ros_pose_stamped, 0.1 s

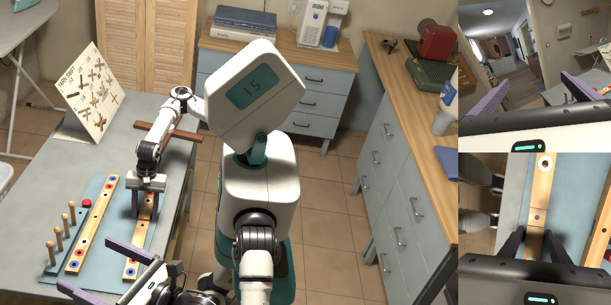R 380 -94 25, 0 18 -98, 100 -2 0, 56. L 417 404 406, 90 -43 -7, -44 -89 -10, 128. Base. Camera 223 953 1151, -7 -79 -61, -99 -1 13
right_pose: {position: {x: 0.3798, y: -0.0944, z: 0.0245}, orientation: {x: -0.711, y: -0.698, z: -0.063, w: 0.062}}
right_gripper: {position: 0.0560}
left_pose: {position: {x: 0.4166, y: 0.4043, z: 0.4057}, orientation: {x: 0.704, y: -0.198, z: 0.671, w: 0.120}}
left_gripper: {position: 0.1280}
base: {forward: 0.0000, left: 0.0000, turn_left: 0.000}

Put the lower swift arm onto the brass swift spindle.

right_pose: {position: {x: 0.3798, y: -0.0945, z: 0.0245}, orientation: {x: -0.711, y: -0.698, z: -0.063, w: 0.062}}
right_gripper: {position: 0.0159}
left_pose: {position: {x: 0.4164, y: 0.4045, z: 0.4060}, orientation: {x: 0.704, y: -0.198, z: 0.671, w: 0.120}}
